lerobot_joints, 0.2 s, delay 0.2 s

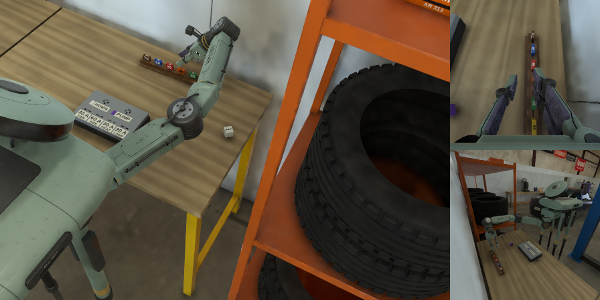R joints 33 102 -91 47 138 -89 102, 886 46 115, -3 63 -78, 100 8 2, 28. Torso joints 618. Base. Camera -201 -571 1234, 57 21 -80, 45 -89 9
{"j1.pos": 33.0, "j2.pos": 102.3, "j3.pos": -91.0, "j4.pos": 46.9, "j5.pos": 137.6, "j6.pos": -88.8, "j7.pos": 101.8, "grip.pos": 23, "t1.pos": 617.9, "forward.pos": 0.0, "left.pos": 0.0, "turn_left.pos": 0.0}

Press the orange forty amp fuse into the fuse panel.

{"j1.pos": 32.1, "j2.pos": 102.2, "j3.pos": -91.3, "j4.pos": 46.7, "j5.pos": 137.3, "j6.pos": -87.7, "j7.pos": 104.5, "grip.pos": 23, "t1.pos": 617.9, "forward.pos": -0.1, "left.pos": -0.1, "turn_left.pos": 0.0}
